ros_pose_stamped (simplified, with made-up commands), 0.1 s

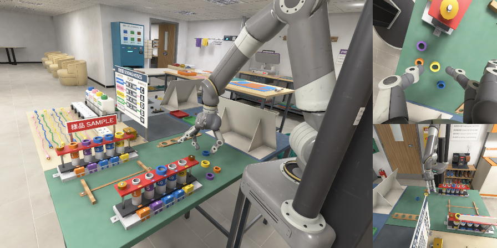R 424 163 923, -1 0 -100, 72 69 0, 52, tips 0 -39 175, 30 122 159, 0 37 178, -30 124 157. Base. Camera -275 549 1347, 86 -35 -37, -35 -94 8
pose: {position: {x: 0.4238, y: 0.1631, z: 0.9227}, orientation: {x: -0.393, y: -0.920, z: 0.001, w: 0.003}}
gripper: {position: 0.0521}
thumb: {thumb_x: 0.0000, thumb_y: -0.0385, thumb_z: 0.1753}
index: {index_x: 0.0303, index_y: 0.1221, index_z: 0.1593}
middle: {middle_x: 0.0000, middle_y: 0.0369, middle_z: 0.1777}
ring: {ring_x: -0.0303, ring_y: 0.1241, ring_z: 0.1570}
base: {forward: 0.0000, left: 0.0000, turn_left: 0.000}

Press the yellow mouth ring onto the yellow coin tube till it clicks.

pose: {position: {x: 0.4487, y: 0.1377, z: 0.8929}, orientation: {x: -0.350, y: -0.937, z: 0.001, w: 0.002}}
gripper: {position: 0.0525}
thumb: {thumb_x: 0.0000, thumb_y: -0.0384, thumb_z: 0.1753}
index: {index_x: 0.0303, index_y: 0.1258, index_z: 0.1557}
middle: {middle_x: 0.0000, middle_y: 0.0363, middle_z: 0.1776}
ring: {ring_x: -0.0303, ring_y: 0.1249, ring_z: 0.1572}
base: {forward: 0.0000, left: 0.0001, turn_left: -0.001}
